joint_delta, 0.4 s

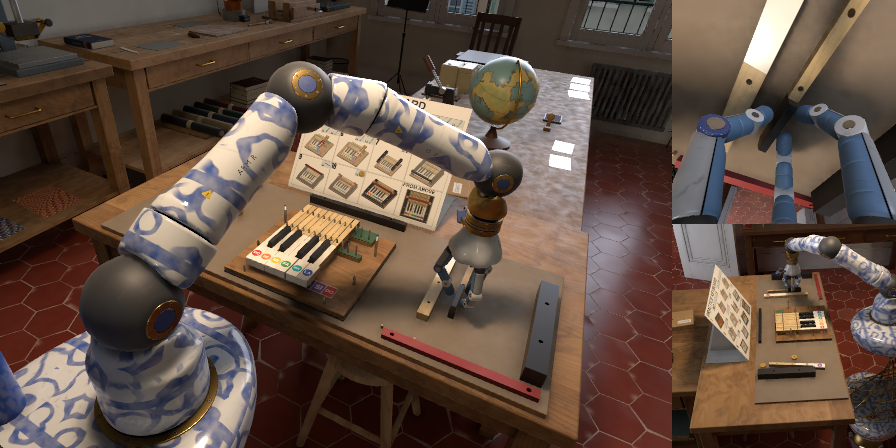R joints 4 54 -54 82 46 67 25, 497 -316 39, 0 1 -100, 1 -100 -1, 27, tips 0 -21 147, 19 11 147, -18 11 147. Torso joints 495. Base. Camera -172 -371 585, 75 37 -55, 47 -88 5

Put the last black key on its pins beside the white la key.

R500500500501500499500477t500511500i496498500m503498500 B500500500
